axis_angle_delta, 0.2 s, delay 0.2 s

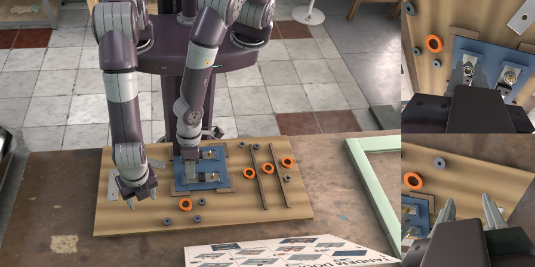R 524 -177 87, 0 1 -100, 39 -92 -1, 52. L 434 -36 65, 24 0 -97, -97 0 -24, 20. Base. Camera 938 -75 899, -61 8 -79, 10 100 3

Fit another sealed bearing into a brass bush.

left position: 0.1 0.1 -0.6; rotation: -0.43 -0.90 0.09 0.1; gripper: 0.0
base: 0.0 0.0 0.0
